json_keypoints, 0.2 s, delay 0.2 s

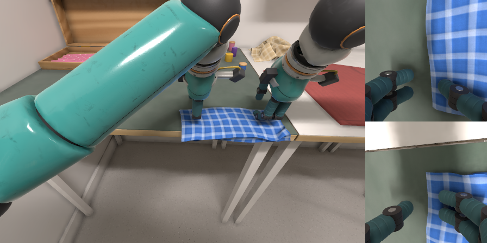R 549 -125 28, 47 5 -88, -87 -11 -48, 29, tips 0 -24 145, 12 22 147, -12 22 147. L 528 40 27, 47 7 -88, -88 -11 -47, 28, tips 0 23 145, 12 -22 147, -12 -22 147. Base. Head 10 42. Camera 190 15 265, 73 13 -67, 18 -98 0
{"right": {"points": [492.3, -130.1, 133.6, 570.6, -121.7, 39.8, 527.8, -127.3, 16.4], "thumb": [0.0, -23.8, 145.4], "index": [11.5, 22.4, 146.7], "middle": [-11.5, 22.2, 146.5]}, "left": {"points": [472.2, 31.7, 132.4, 507.3, 37.9, 15.4, 549.2, 43.0, 38.0], "thumb": [0.0, 22.5, 144.9], "index": [11.5, -22.4, 146.6], "middle": [-11.5, -22.5, 146.5]}, "base": [0.0, 0.0, 0.000], "head": [0.176, 0.732]}

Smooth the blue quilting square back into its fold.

{"right": {"points": [493.0, -129.8, 131.7, 571.2, -121.5, 37.8, 527.9, -127.2, 14.3], "thumb": [0.0, -23.9, 145.4], "middle": [-11.5, 22.3, 146.5]}, "left": {"points": [472.7, 31.9, 128.8, 505.7, 37.9, 10.6, 551.6, 43.5, 35.3], "thumb": [0.0, 27.4, 146.8], "index": [11.5, -22.0, 146.6], "middle": [-11.5, -22.6, 146.4]}, "base": [0.1, 0.0, 0.000]}
